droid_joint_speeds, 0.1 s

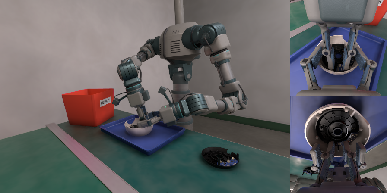R joints 67 -16 -74 53 -110 86 112, 440 209 39, -19 19 -96, -73 -68 1, 20. L joints -8 17 8 114 -103 56 -60, 452 198 50, 64 -70 -31, -74 -68 -1, 79. Torso joints 321. Camera 768 681 264, -56 -80 -19, -81 58 -6

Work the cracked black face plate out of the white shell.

[0.00, 0.00, 0.00, 0.00, 0.00, 0.00, 0.00, 0.98, 0.00, -0.01, -0.01, -0.03, 0.01, -0.01, -0.03, 0.18, 0.000]
